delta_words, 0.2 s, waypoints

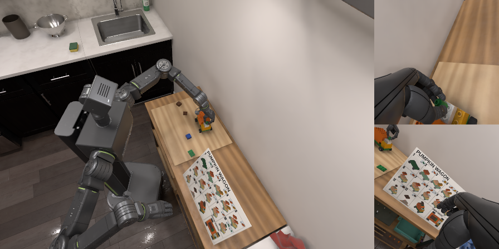R -104 916 169, 0 100 0, 94 0 33, 81, tips 13 -10 103, 18 89 104, 3 90 105, -11 90 102, -24 88 86. L 160 1119 759, -16 98 -6, -96 -14 25, 8, tips 13 -27 104, 20 -46 105, 5 -49 105, -8 -35 47, -18 -35 42. Base. Camera 2068, 2 83 55, 100 -2 0

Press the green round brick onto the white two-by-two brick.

R right 0t500500500 L right 0 tipaway 0 close 8t500490497i499504498m500506498r500500500l500500500 B500500500
